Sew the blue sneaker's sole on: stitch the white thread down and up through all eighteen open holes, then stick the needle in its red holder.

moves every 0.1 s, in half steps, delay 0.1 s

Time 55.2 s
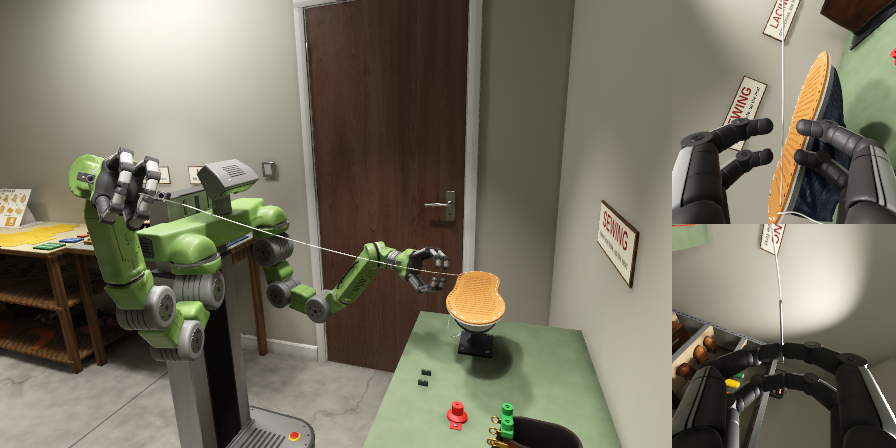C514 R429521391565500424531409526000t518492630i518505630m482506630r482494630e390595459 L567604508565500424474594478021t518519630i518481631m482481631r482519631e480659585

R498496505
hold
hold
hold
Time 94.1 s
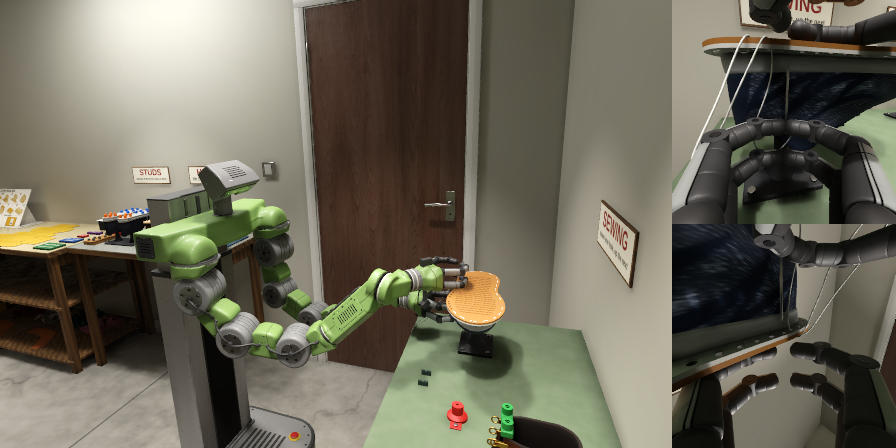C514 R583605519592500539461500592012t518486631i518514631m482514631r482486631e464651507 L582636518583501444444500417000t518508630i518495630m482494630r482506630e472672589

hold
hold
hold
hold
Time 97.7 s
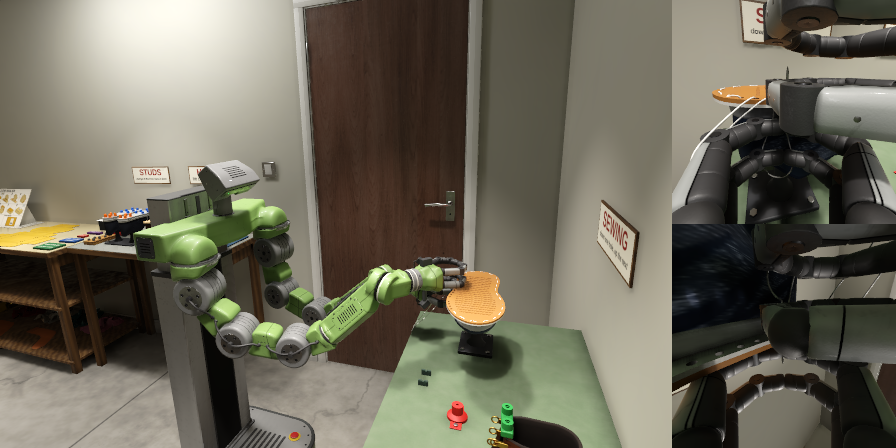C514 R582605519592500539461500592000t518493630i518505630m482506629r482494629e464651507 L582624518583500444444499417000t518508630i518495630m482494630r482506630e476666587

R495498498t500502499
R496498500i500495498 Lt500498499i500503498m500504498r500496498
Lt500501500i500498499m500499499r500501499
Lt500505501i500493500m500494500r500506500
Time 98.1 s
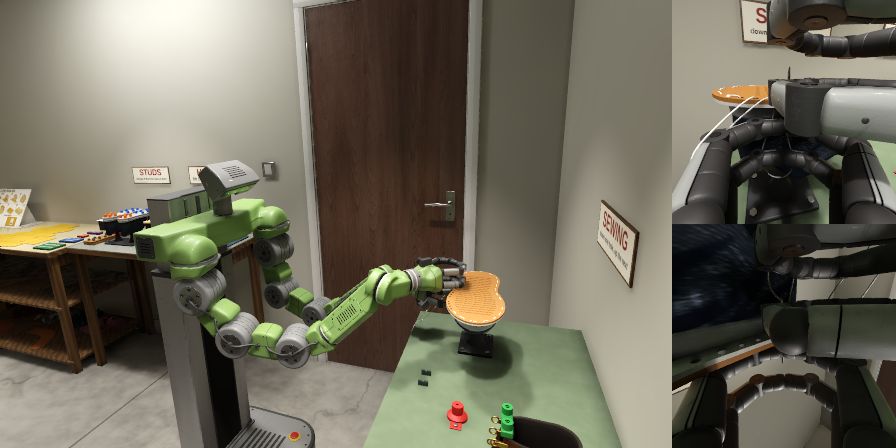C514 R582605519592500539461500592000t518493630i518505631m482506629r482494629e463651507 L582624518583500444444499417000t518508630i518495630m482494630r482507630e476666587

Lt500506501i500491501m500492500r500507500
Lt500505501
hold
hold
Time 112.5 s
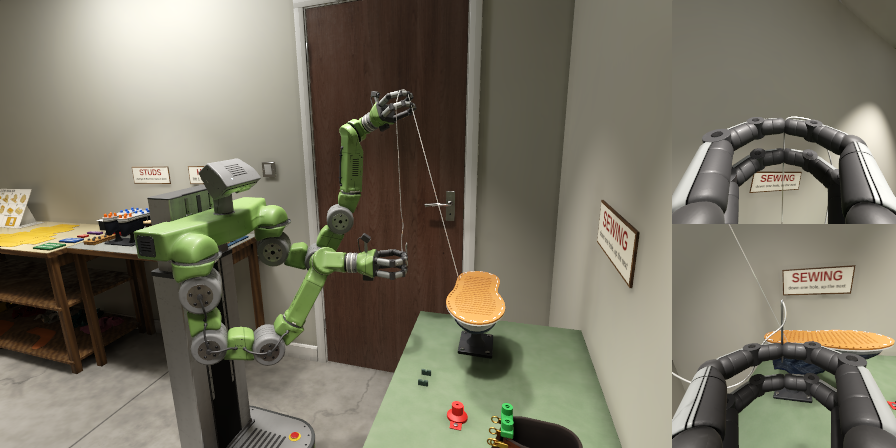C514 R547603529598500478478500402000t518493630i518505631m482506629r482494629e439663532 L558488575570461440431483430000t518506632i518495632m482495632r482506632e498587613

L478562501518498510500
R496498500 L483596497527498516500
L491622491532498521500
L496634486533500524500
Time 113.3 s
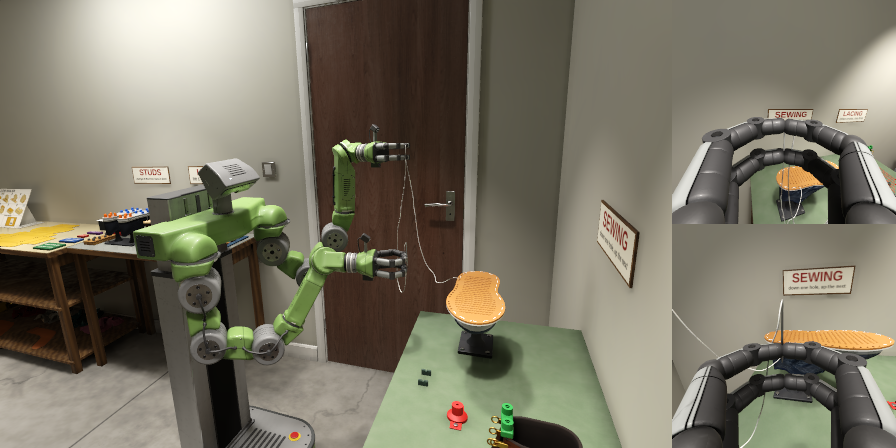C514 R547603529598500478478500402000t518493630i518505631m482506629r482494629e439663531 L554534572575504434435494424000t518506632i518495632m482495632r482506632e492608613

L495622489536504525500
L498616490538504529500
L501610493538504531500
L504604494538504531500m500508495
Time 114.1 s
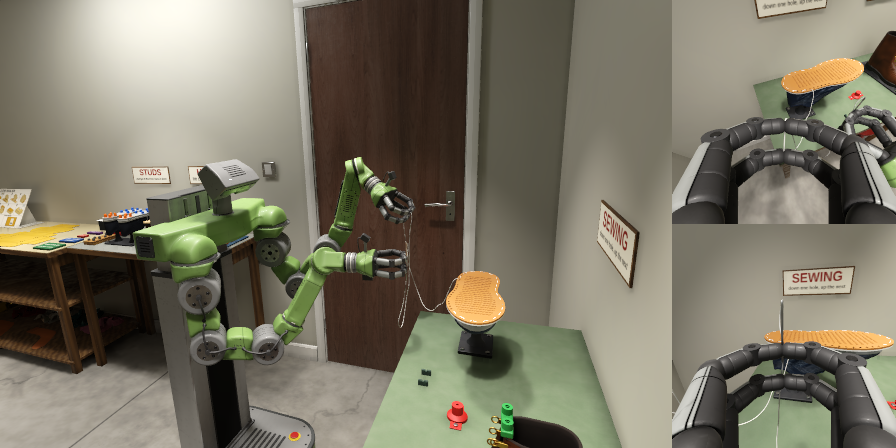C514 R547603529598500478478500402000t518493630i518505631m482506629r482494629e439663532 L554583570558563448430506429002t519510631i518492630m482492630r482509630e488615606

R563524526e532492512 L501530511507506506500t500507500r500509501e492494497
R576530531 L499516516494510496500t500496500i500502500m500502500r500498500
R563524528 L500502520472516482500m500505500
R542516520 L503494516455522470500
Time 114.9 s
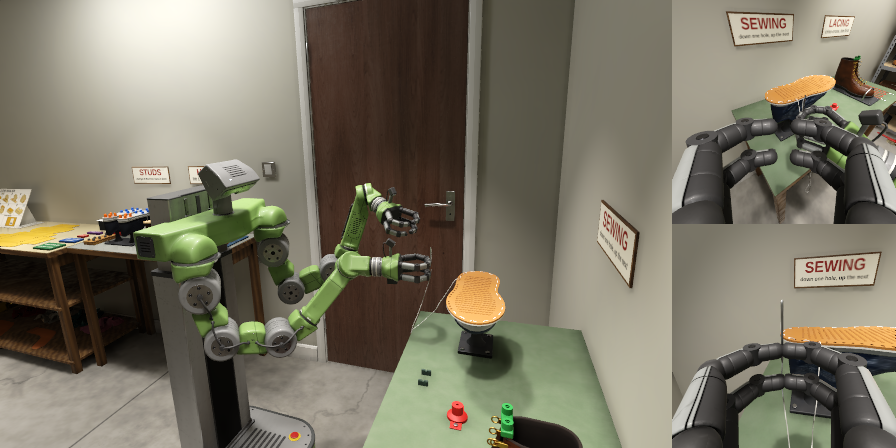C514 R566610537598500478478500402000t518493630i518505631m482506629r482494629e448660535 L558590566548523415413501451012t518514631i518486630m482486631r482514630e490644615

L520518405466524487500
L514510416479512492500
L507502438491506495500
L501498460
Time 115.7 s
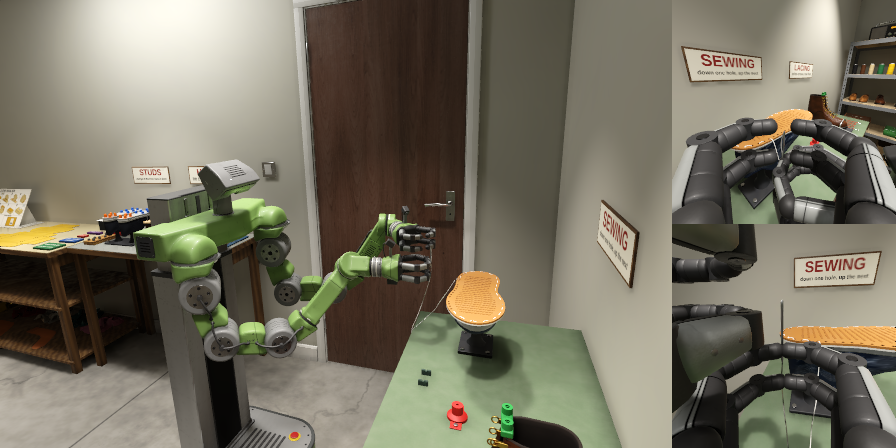C514 R566610537598500478478500402000t518493630i518505631m482506629r482494629e448660535 L563592544535500406406500465012t518514631i518486630m482486631r482514630e491651607

hold
hold
R497498497 L497496497
R496498495 L496496495
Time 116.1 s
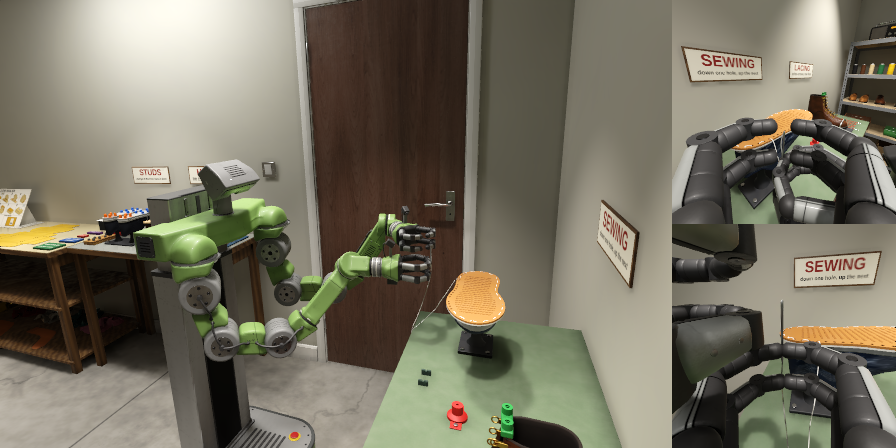C514 R566610537598500478478500402000t518493630i518505631m482506629r482494629e448660535 L563592543535500406406500465012t518514631i518486630m482486631r482514630e491651607

hold
hold
hold
hold
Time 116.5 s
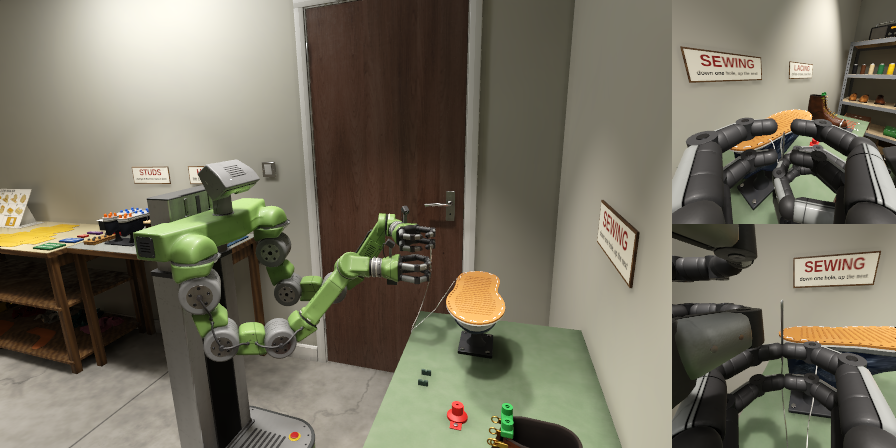C514 R566610537598500478478500402000t518493630i518505631m482506629r482494629e447660535 L562592543535500406406500465012t518514631i518486630m482486631r482514630e491651607

hold
hold
hold
hold
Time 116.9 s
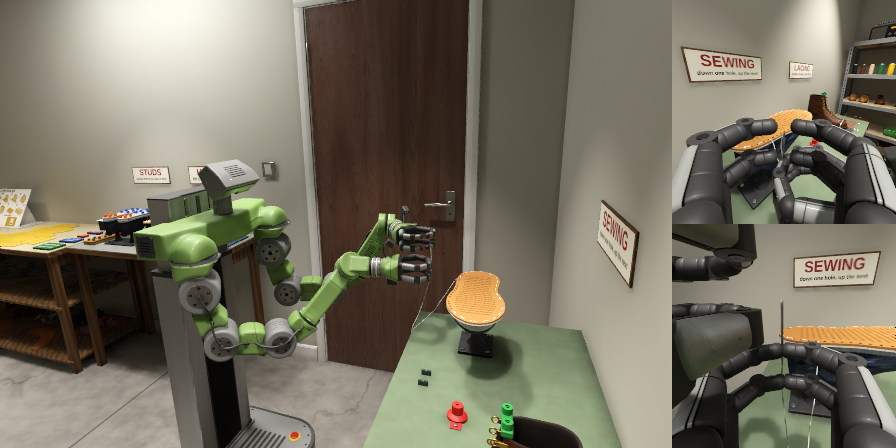C514 R566610537598500478478500402000t518493630i518505631m482506629r482494629e447660535 L563592543535500406406500465012t518514631i518486630m482486631r482514630e491651607

hold
hold
hold
hold
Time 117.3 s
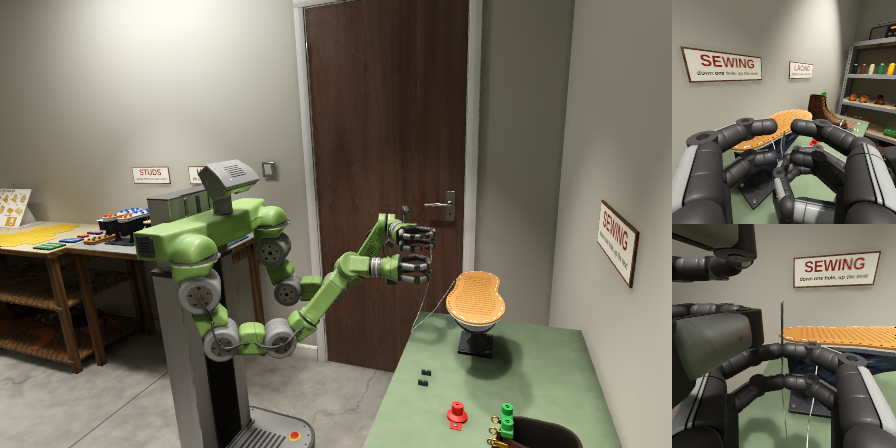C514 R566610537598500478478500402000t518493630i518505631m482506629r482494629e447660535 L563592543535500406406500465012t518514631i518486630m482486631r482514630e491651607

hold
hold
hold
L499500489
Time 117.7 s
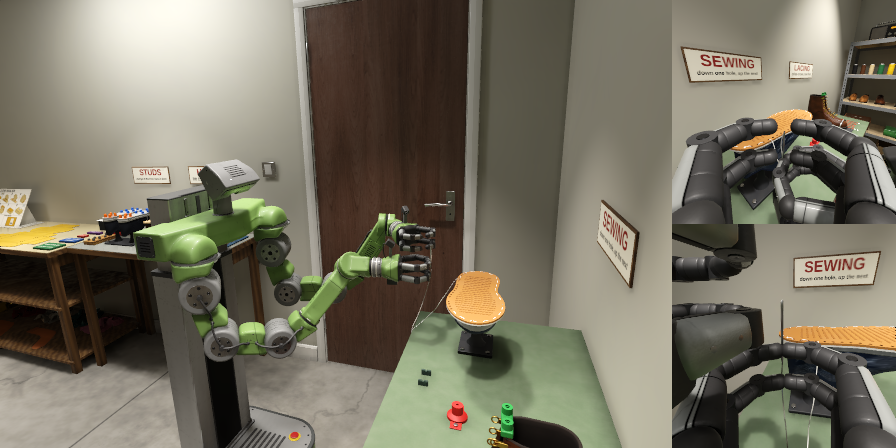C514 R566610537598500478478500402000t518493630i518505631m482506629r482494629e447660535 L563592543535500406406500465012t518514631i518486630m482486631r482514630e491651607

L504500480502500499500
R498500496 L508498470
L508498465503500497500
R497498499 L505498473
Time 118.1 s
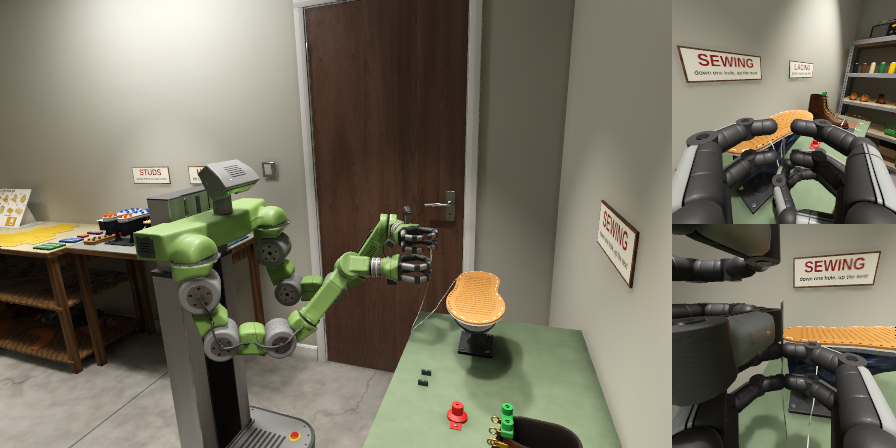C514 R566611536598500478478500402000t518493630i518505631m482506629r482494629e447660535 L565592537535501406406502465012t518514631i518486630m482486631r482514630e492649604

L503498483t500498500i500502501m500503500r500498501
Lt500496500i500504501m500505500r500495501
Lt500496500i500505500m500505500r500495500
Lt500496500i500505500m500505500r500494500
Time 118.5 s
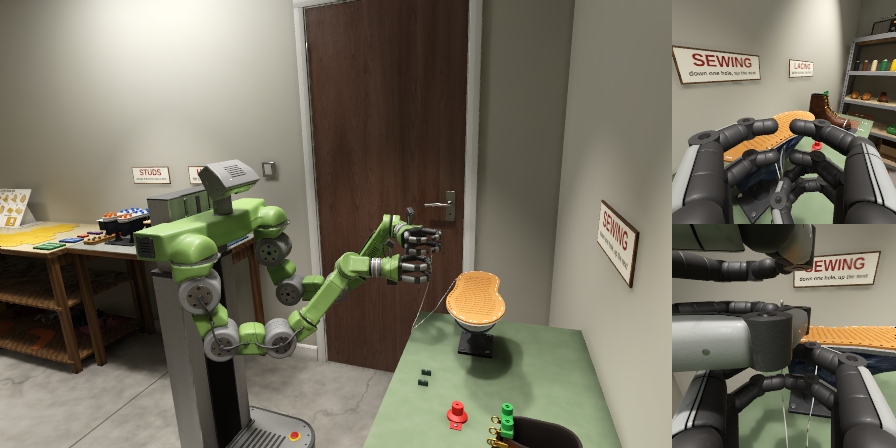C514 R566610536598500478478500402000t518493630i518505631m482506629r482494629e448660535 L565592535535501406406502465007t518511631i518488631m482489631r482511631e492649603

Lt500496500i500505500m500505500r500494500
Lt500496500i500505500m500505500r500495500
Lt500496500i500505500m500505500r500499500
Lt500495500i500506500m500500499r500500499
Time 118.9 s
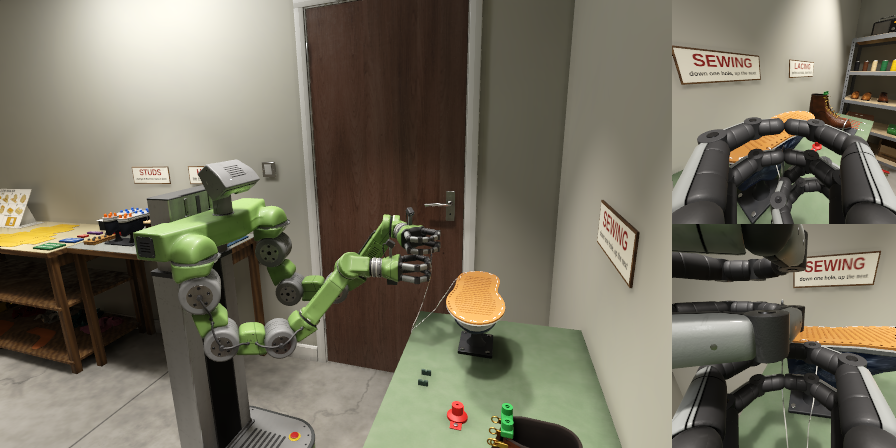C514 R566611536598500478478500402000t518493630i518505631m482506629r482494629e448660535 L565592535535501406406502465000t518506632i518493632m482494632r482507632e492649603

L496498500t500495499i500506499
L496498502t500499498i500503497m500503498r500497498
Ri500496498m500497499r500503499 L496498502t500498497i500504496m500504499r500496498
Rt500501500i500499500m500499500r500501500 Lt500498497i500505496m500505498r500495498
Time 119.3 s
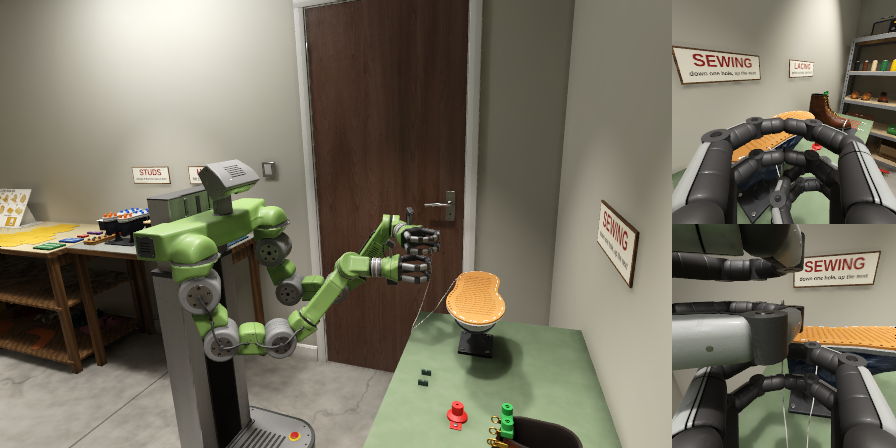C514 R566610536598500478478500402000t518493630i518505631m482506629r482494629e448660535 L565592536535501406406502465000t518506632i518494632m482494631r482507631e492649603

Rt500499500i500501500m500501500r500499500
Rt500498500i500502500
Rt500498500i500503500m500502500r500498500 Li500504497
Rt500496500i500506500m500504500r500496500 Lt500498498
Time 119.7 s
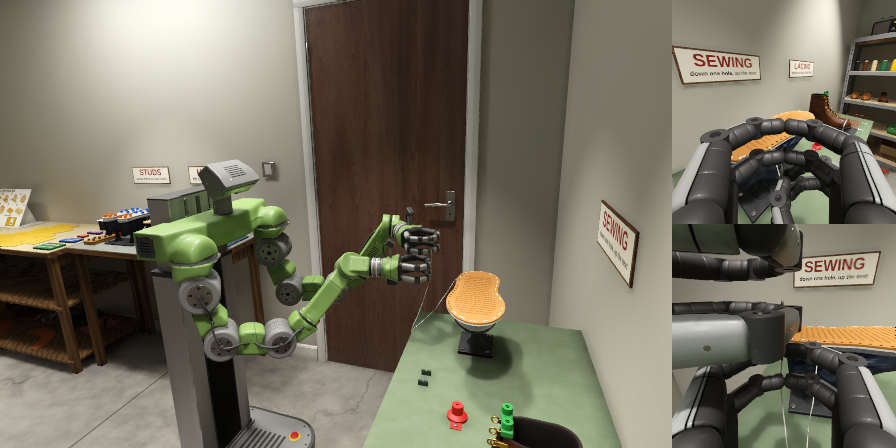C514 R566611536598500478478500402000t518491631i518507631m482508630r482492630e447660535 L565592536535501406406502465000t518506631i518494631m482494631r482507631e492649603

Rt500495500i500507500m500506500r500494500
Ri500506500 Lr500496497
Li500503498
Rr500499501 Lt500496498i500506497m500507496r500494496
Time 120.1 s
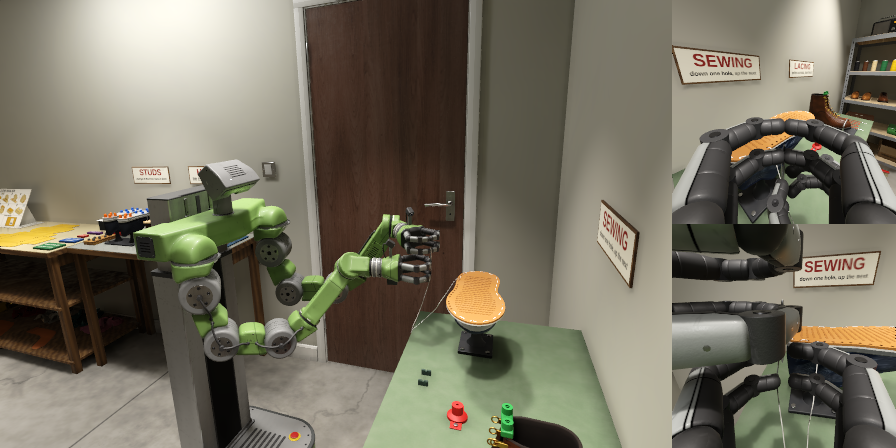C514 R566610536598500478478500402011t518486631i518513631m482513630r482487630e447660535 L565592536535501406406502465000t518506631i518494631m482494631r482507631e492649603

R496498500
R487500501m500501501 Lr500493496
R476500500 Lt500498499i500504498m500504498r500496498
R460506494 L499498498i500503498
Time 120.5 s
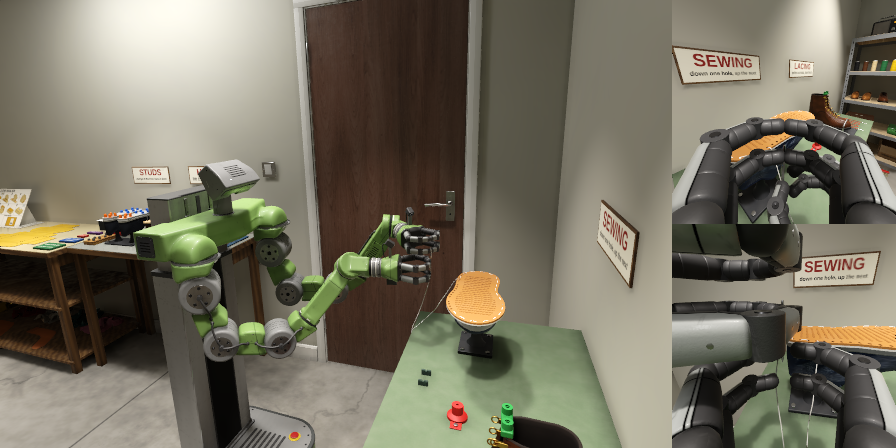C514 R565611537598500478478500402012t518486631i518514631m482514630r482486631e446661535 L565592536535501406406502465000t518506631i518494631m482494631r482507631e492649603

R449514484 L502498499i500504498
R454532457 L504496498498500501500t500496497i500506496m500507496r500493496
R468546431 L505496497
R499548417 L507496497t500496498
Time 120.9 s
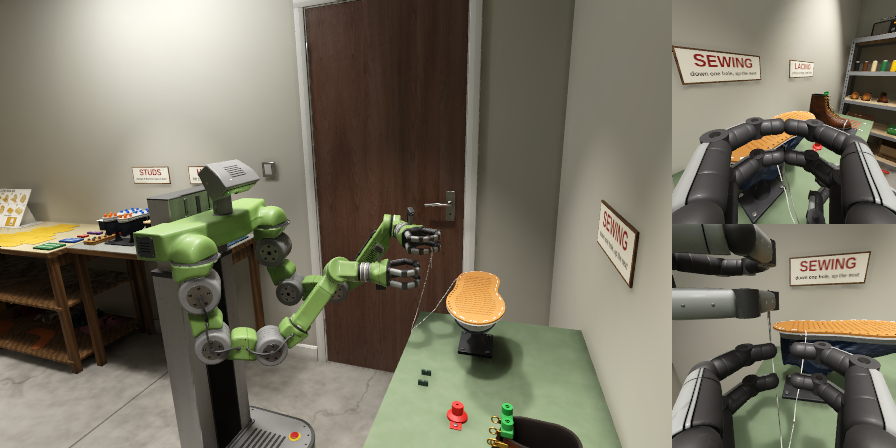C514 R555616530598500479479500402012t518486631i518514631m482514631r482486631e437668530 L566592536535500406406502465000t518506630i518494631m482494631r482507631e493648603

R532540417 L507496497499500503500t500496498i500507497
R568528432 L509498496
R590516446 L511498491
R589506468 L519496474
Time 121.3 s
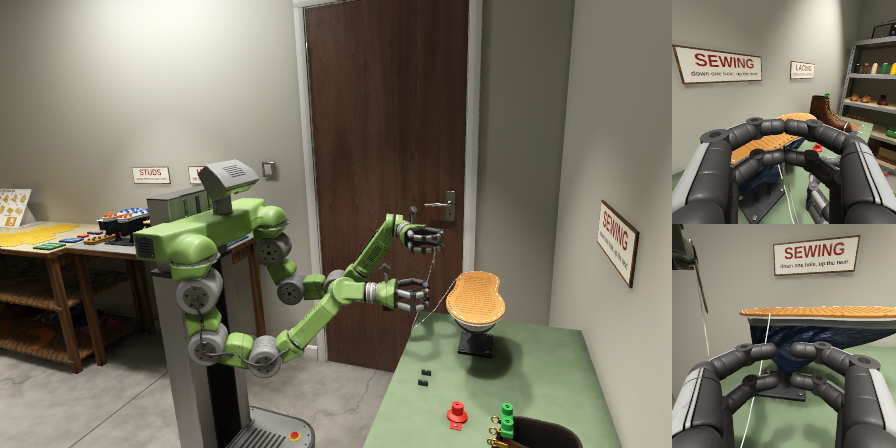C514 R565624515598500478478500402012t518486631i518514631m482514631r482486631e443667524 L569592535535500406406500465000t518506631i518494631m482494631r482507631e494647602

R575502490 L528496456
R551498510 L533498438
R529498520 L536498431
R513496518 L529500434
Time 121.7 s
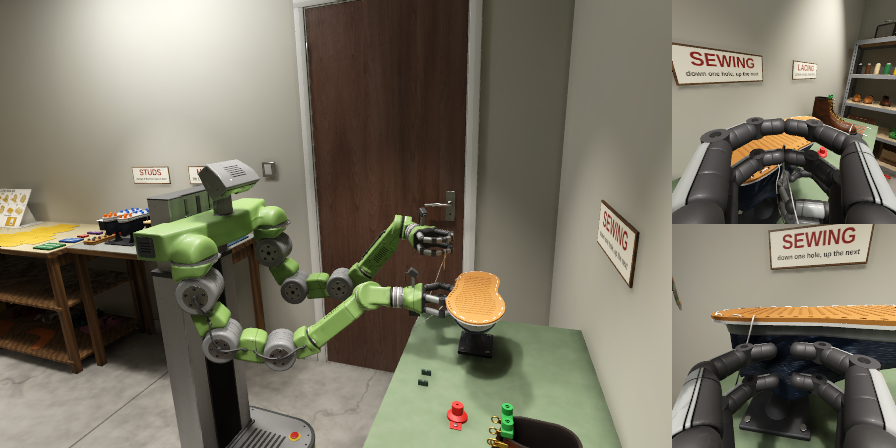C514 R580625514598500478478500402012t518486631i518514631m482514631r482486631e451662524 L577592523534500406406500466000t518506631i518494631m482494631r482507631e499642596

R504498509 L520502447
L510502465
L502500481
L499500494
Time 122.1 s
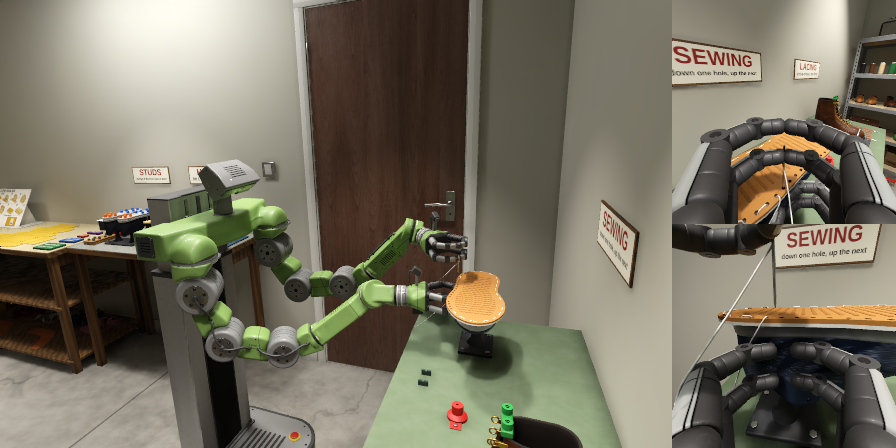C514 R581625515598500478478500402012t518486631i518514631m482514631r482486631e452662524 L580592514535500406406500465000t518506631i518494631m482494631r482507631e500640592

hold
hold
hold
hold
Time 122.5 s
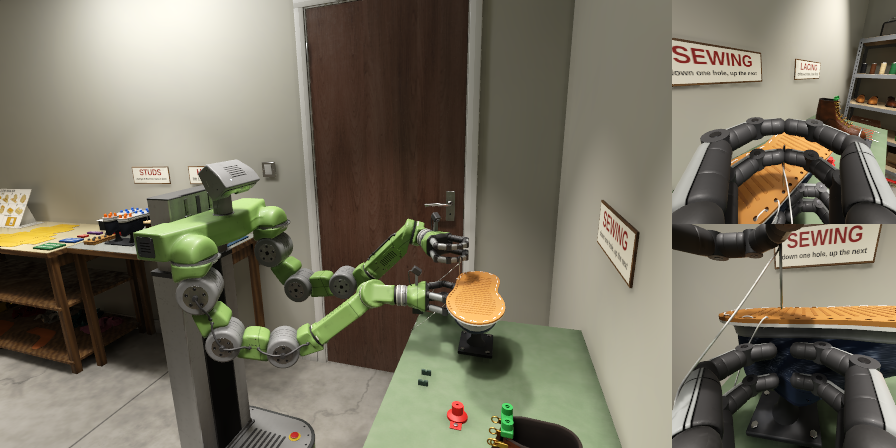C514 R581625515598500478478500402012t518486631i518514631m482514631r482486631e452662524 L580592514535500406406500465000t518506631i518494631m482494631r482507631e500640591

hold
hold
hold
hold
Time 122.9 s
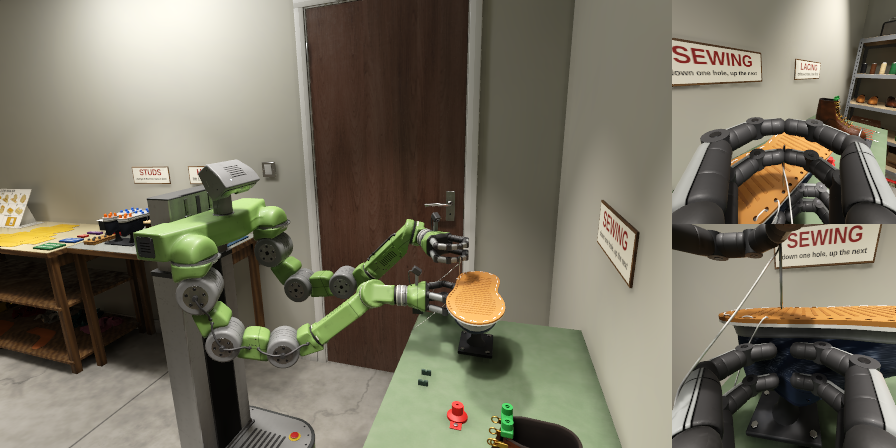C514 R581625515598500478478500402012t518486631i518514631m482514631r482486631e452662524 L580592514535500406406500465000t518506631i518494631m482494631r482507631e500640591

hold
hold
hold
hold
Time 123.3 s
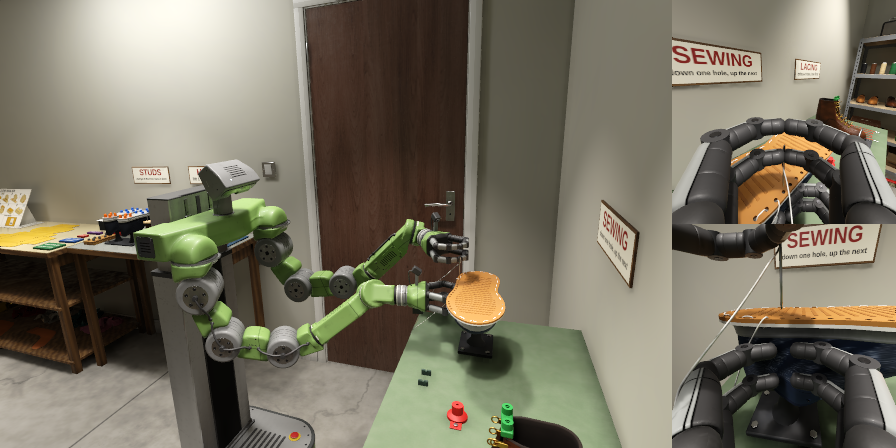C514 R581625515598500478478500402012t518486631i518514631m482514631r482486631e452662524 L580592514535500406406500465000t518506631i518494631m482494631r482507631e500640591

hold
hold
hold
L497500499
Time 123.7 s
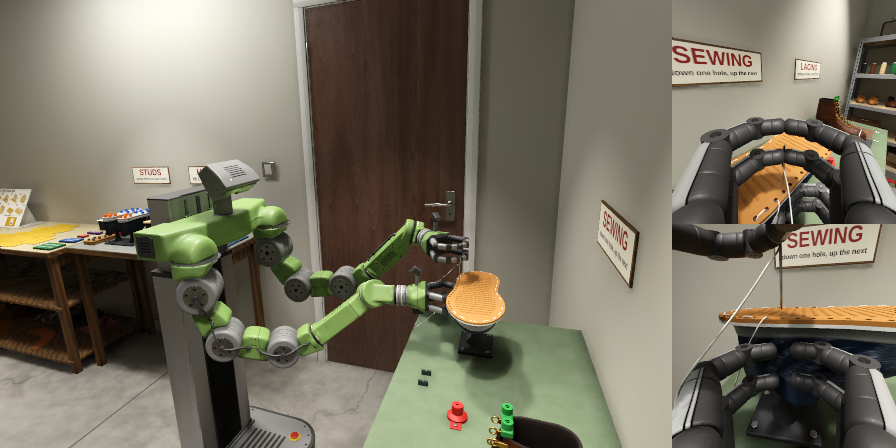C514 R581625515598500478478500402012t518486631i518514631m482514631r482486631e452662524 L580592514535500406406500465000t518506631i518494631m482494631r482507631e500640591

L497504497
L495512498
R498498501 L496518500
L498526501
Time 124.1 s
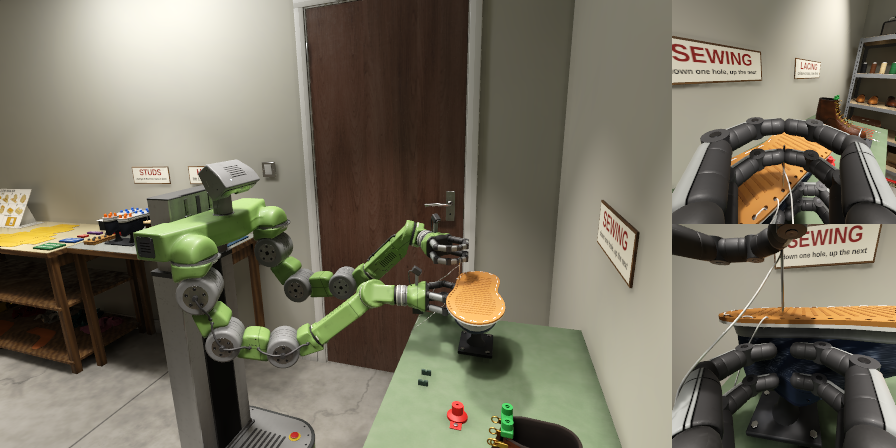C514 R581625515598500478478500402012t518486631i518514631m482514631r482486631e452662525 L580594514535500406406500465000t518506631i518494631m482494631r482507631e500642592

L498532501
L497536499
L497536499
L497526499
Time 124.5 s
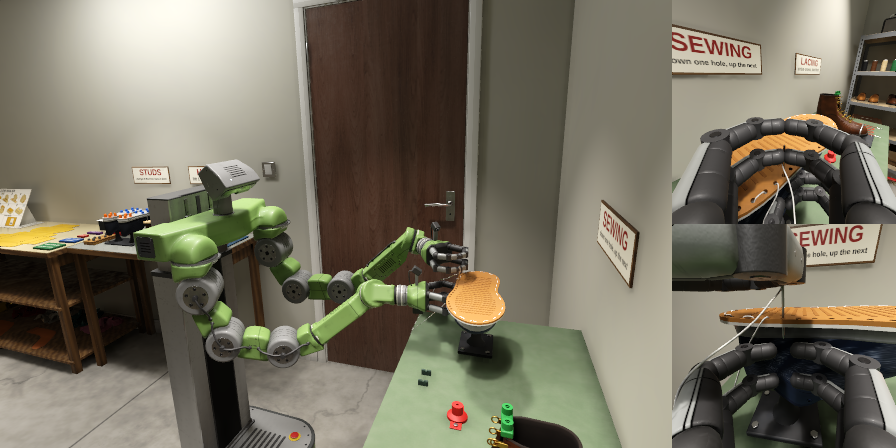C514 R581625515598500478478500402012t518486631i518514631m482514631r482486631e452661525 L580603514535500406406500465000t518506631i518494631m482494631r482507631e498646592

L496516500
L496506500
hold
hold
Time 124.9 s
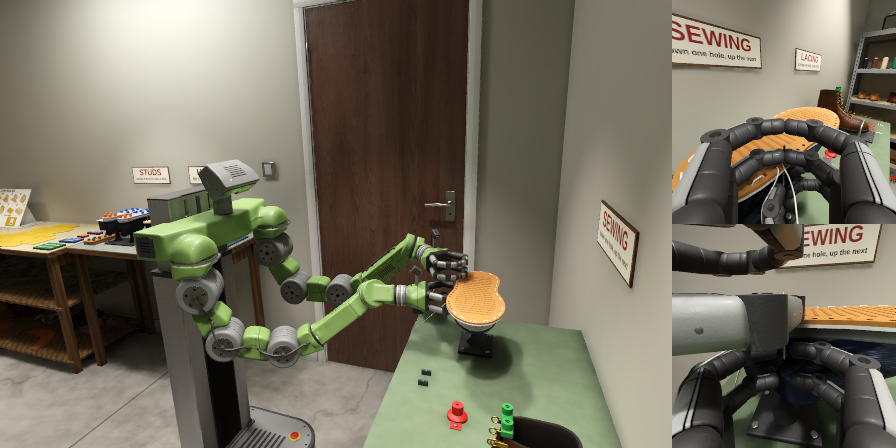C514 R581625515598500478478500402012t518486631i518514631m482514631r482486631e452661525 L580605514535500406406500465000t518506631i518494631m482494631r482507631e497648593

hold
hold
L497498499
hold
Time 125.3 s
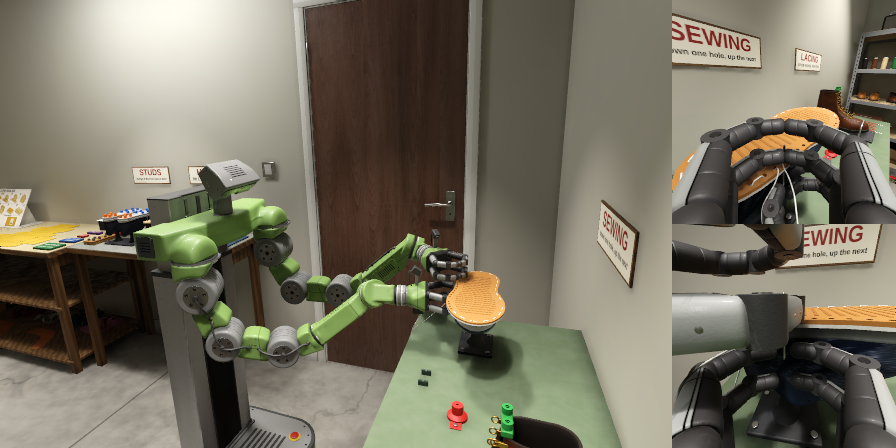C514 R581625515598500478478500402012t518486631i518514631m482514631r482486631e452661525 L580605514535500406406500465000t518506631i518494631m482494631r482507631e497648592

hold
hold
hold
hold
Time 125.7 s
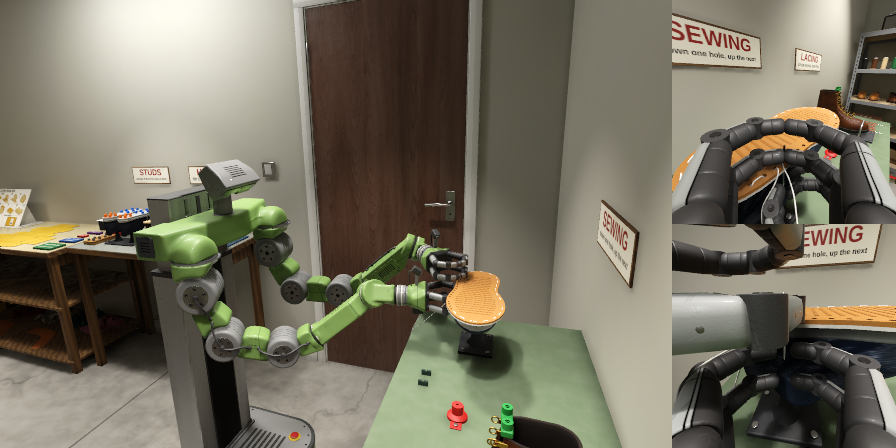C514 R581625515598500478478500402012t518486631i518514631m482514631r482486631e452661525 L580605514535500406406500465000t518506631i518494631m482494631r482507631e497648592

hold
hold
hold
hold
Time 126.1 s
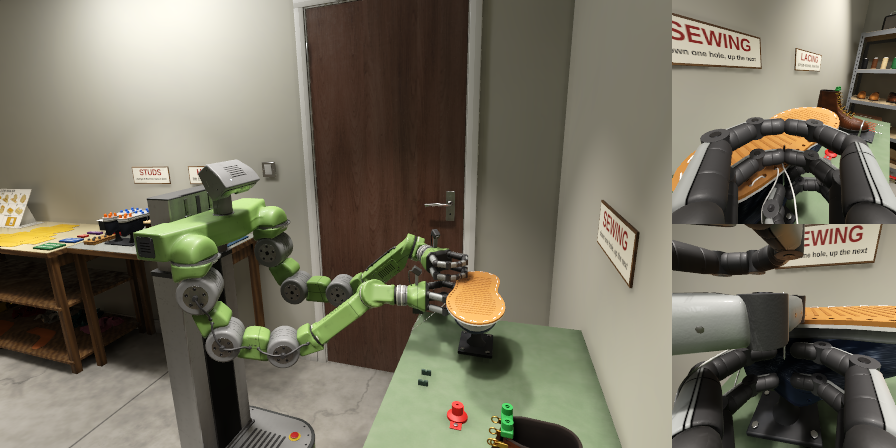C514 R581625515598500478478500402012t518486631i518514631m482514631r482486631e452661525 L580605514535500406406500465000t518506631i518494631m482494631r482507631e497648592

hold
Rt500505500i500495500m500495500r500505500
hold
Rt500505500i500495500m500494500r500505500
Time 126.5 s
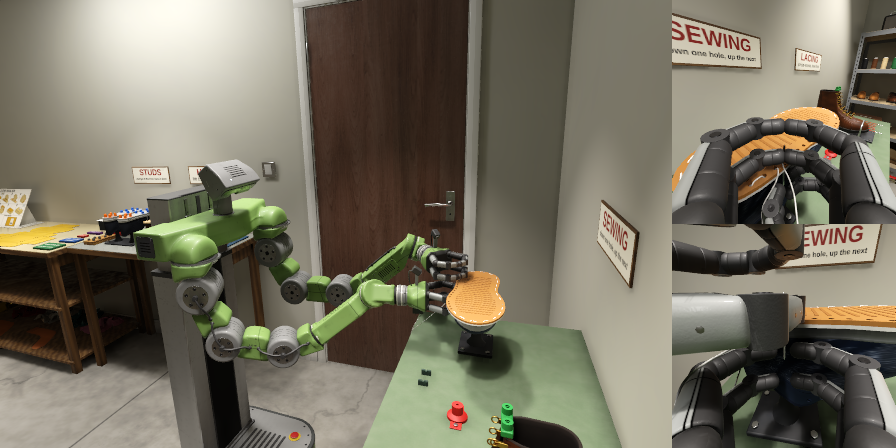C514 R581625515598500478478500402005t518490631i518511631m482511631r482490631e452661525 L580605514535500406406500465000t518506631i518494631m482494631r482507631e497648592

Rt500504500i500495500m500494500r500505500
Rt500503500i500495500m500494500r500505500
Rt500504500i500497500m500494500r500505500
Rt500499500i500500499m500494499r500506499
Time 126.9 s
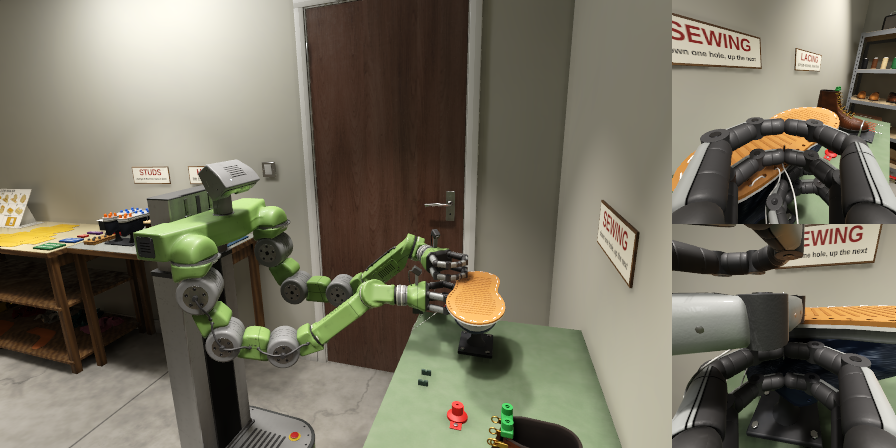C514 R581625515598500478478500402000t518493631i518507632m482506632r482493632e452662525 L580605514535500406406500465000t518506631i518494631m482494631r482507631e497648592

Rt500500499i500497498m500497498r500503498
Rt500503498i500493497m500494496r500506496
Rt500505497i500492496m500492494r500508494
R497498499t500504498r500508495
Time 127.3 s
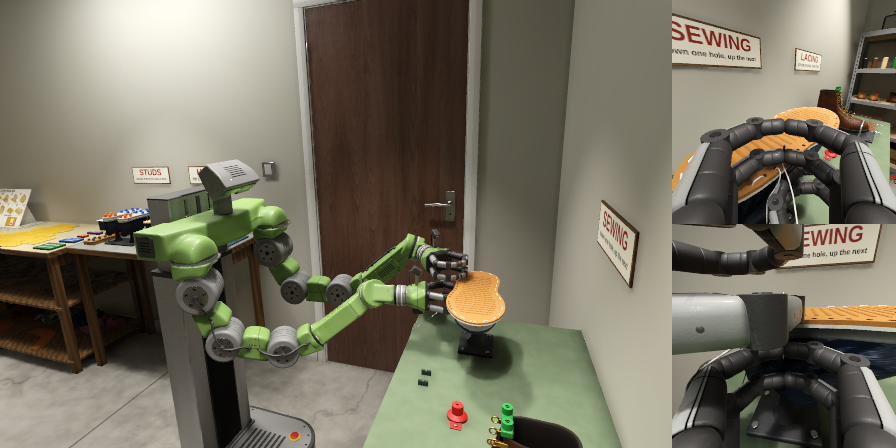C514 R581625515598500478478500402000t518494630i518506631m482505632r482494632e452662525 L580605514535500406406501465000t518506631i518494631m482494631r482507631e497648592

R496498500
R496498500m500493496r500507496
R496498500
R496498500 Lt500497498i500505497m500506497r500494497
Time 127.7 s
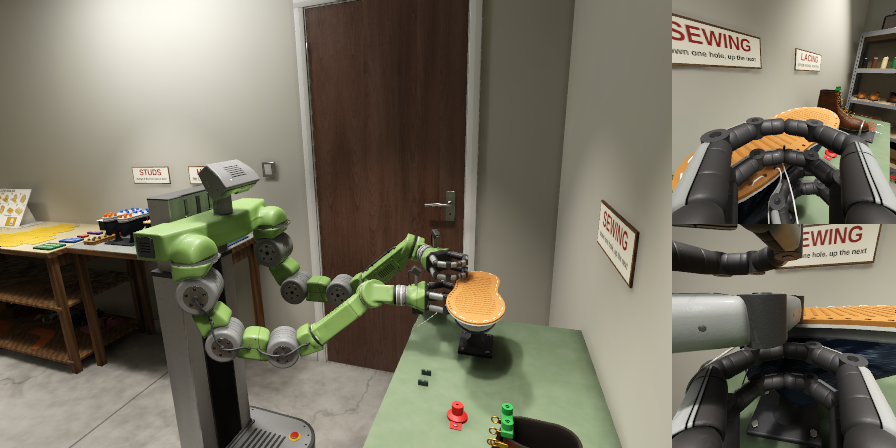C514 R581625515598500478478500402000t518494630i518506631m482505631r482494631e452662525 L580605514535500406406501465000t518506631i518494631m482494631r482507631e497648592

Lt500501499i500500498m500500498r500500498
Lt500506500i500494499m500494499r500505499
Lt500508500i500492500m500492500r500507500
Lm500492500
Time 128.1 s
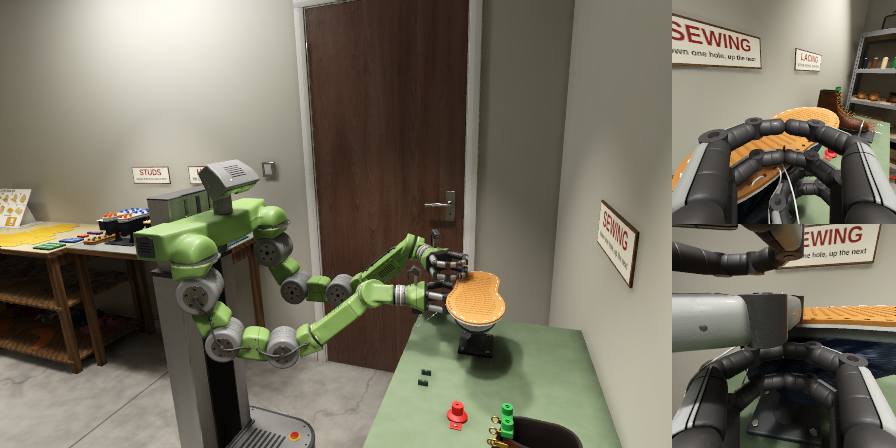C514 R581625515598500478478500402000t518494630i518506631m482505631r482494631e452662525 L580605514535500406406500465005t518511631i518490630m482490630r482511630e497648592

Lt500503500m500496500
hold
hold
L495498504t500504500i500495500m500495500r500505499
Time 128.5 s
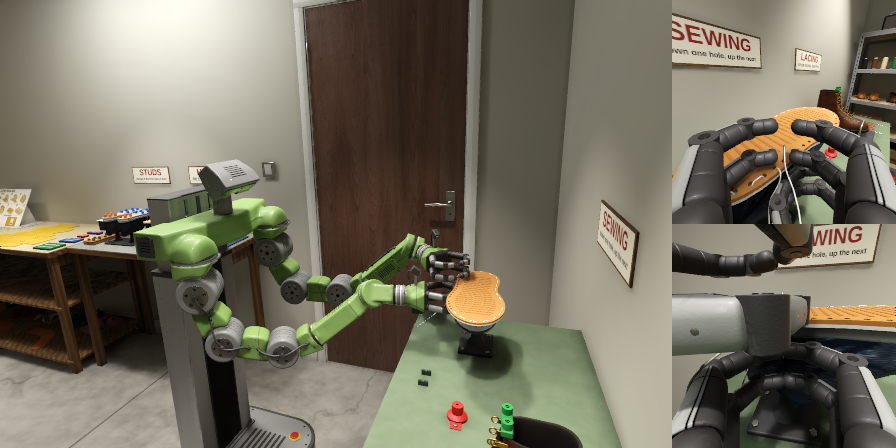C514 R581625515598500478478500402000t518494630i518506631m482505631r482494631e452662525 L580605514535500406406500465012t518514631i518486631m482486630r482514631e497648592

R497500499 L493498510t500505500
R497508499 L488498526r500504500
R497520499 L481498544
R496532500 L474498563
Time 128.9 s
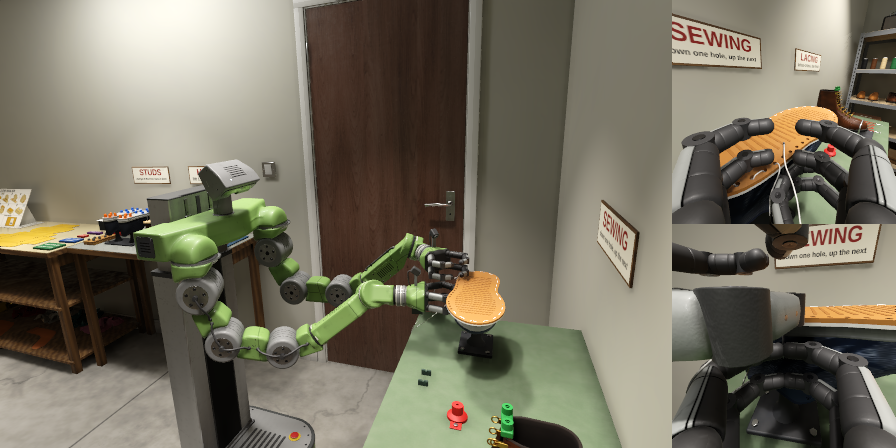C514 R581626515598500478478500402000t518494630i518506631m482505631r482494631e451663524 L578605518535500406406500465021t518519630i518482631m482482630r482518630e495650595

R493542499 L468498574
R481542493498500501500 L466498579500500500500t500495500i500505500m500505500r500496500
R466532483492498502500 L468498574t500496499i500504498m500503499r500497498
R447512467473496504500 L473502556500500500500t500498500i500502500m500501500r500498500
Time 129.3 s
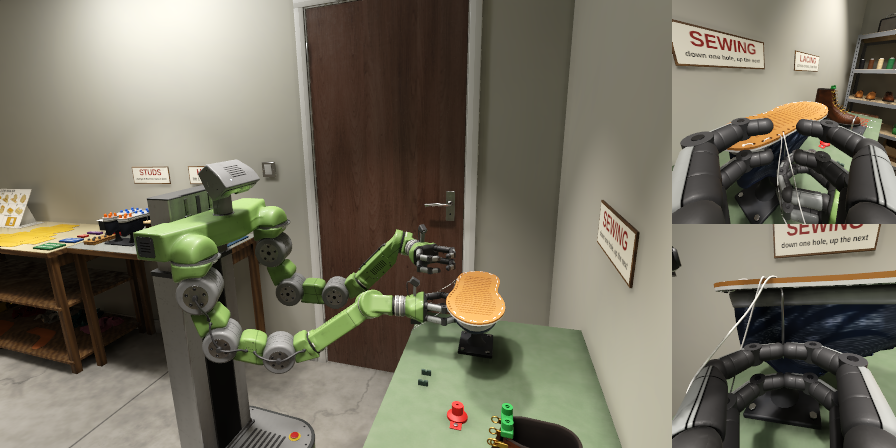C514 R577635513598500479479497402000t518494630i518506631m482505631r482494631e446668523 L571605536536500407407500464015t518516630i518484630m482484630r482516630e491655604

R432496448451492509500 L477506532500496500500i500501500m500501500r500499500
R423480434431490512500 L480514509500492500500t500498499i500504499m500504499r500496499
R423472428415486512500 L478524490500486500500t500501500i500501500m500500501r500499500
R424468425405486513500 L475532479500480500500t500498499i500503499m500503499r500497499
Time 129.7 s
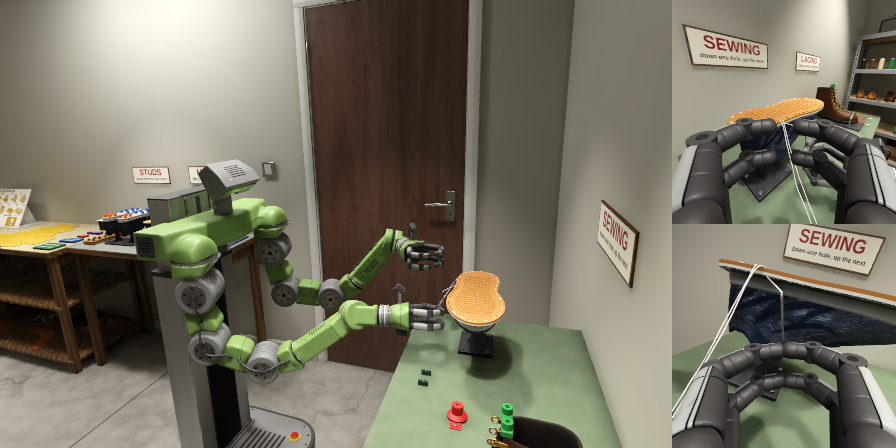C514 R562633501599500486488451414000t518494630i518506631m482505631r482494631e434672517 L567609540541500409409500459012t518515630i518487630m482486630r482514630e484660605

R423464423401486510500 L473536475500476500500t500500501i500500501m500500501r500500501
R424464425400484506500 L471538476500476500500t500498500i500503499m500504499r500497499
R429466431399484505500 L469538477500476500500t500499501i500499501m500499501r500501501
R444468449397482501500 L469540475500474500500
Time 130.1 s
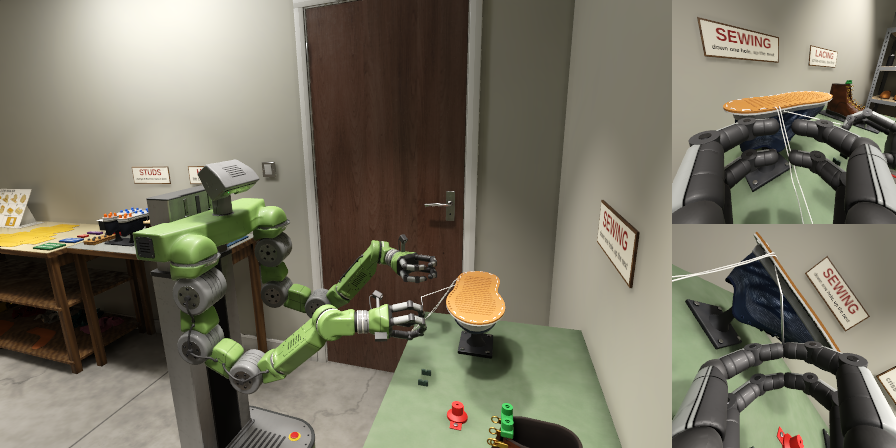C514 R546626486600500498499405469000t518494630i518506631m482505631r482494631e427674509 L562617535557500418418500443009t518514630i518488630m482488630r482512630e471668602

R468472479398480498500 L470540474500474500500i500498501
R492476512400478493500 L471542476500476500500
R517482541401478490500 L472542478500476500500
R530484561401476486500 L472540478500474500500
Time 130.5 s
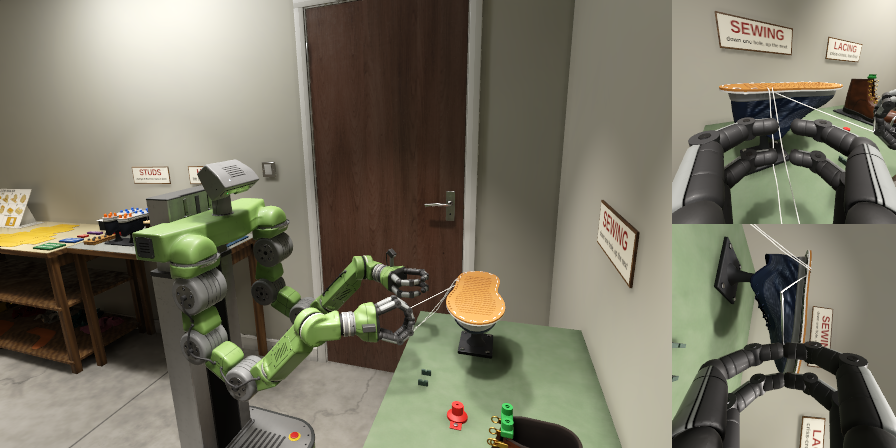C514 R543621485599499512495406534000t518494630i518506631m482505631r482494631e431673504 L557625530570500428428500430011t518514631i518486631m482486631r482514631e458674601

R533484568401474481500 L471540476500474500500
R533482566403476476500 L472538473500476500500
R534484566407476470500 L476532467502480499500
R529486559417478472500 L481520458501484497500
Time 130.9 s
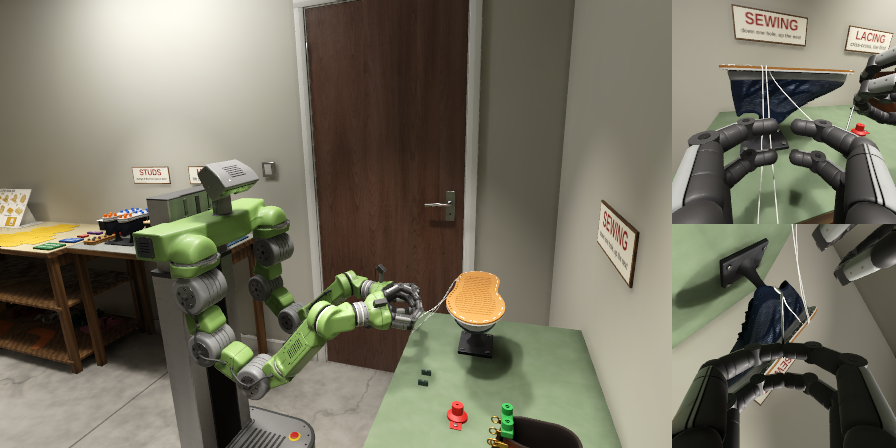C514 R550618500595500530473454584000t518494630i518506631m482505631r482494631e440671503 L551633525581500442442499419011t518514631i518486631m482486631r482514631e451677600

R523488546434482475500 L487512449
R515490533454488481500 L493504451500496500500
R506496517478494490500 L494500463
R501496506492498497500 L496498478
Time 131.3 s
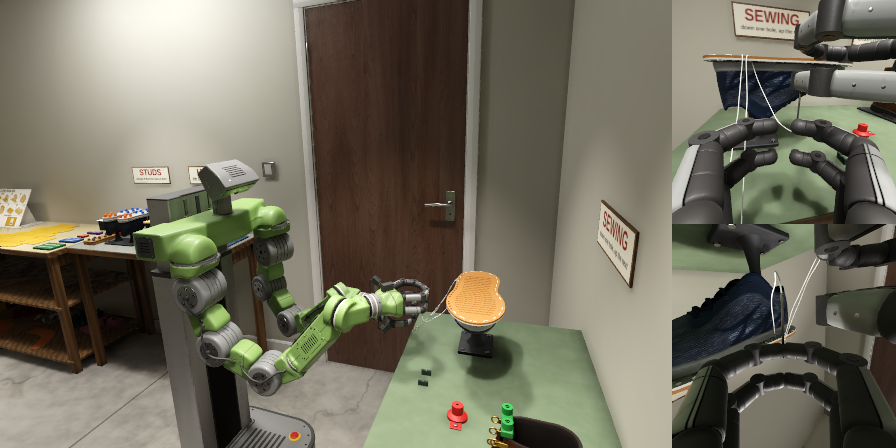C514 R555616510591500541459499591000t518494630i518506631m482505631r482494631e445669503 L549636513585500447447500415011t518514631i518486631m482486631r482514631e452677595

R498498501497498499500 L498498490
L497498499
R498500501
hold
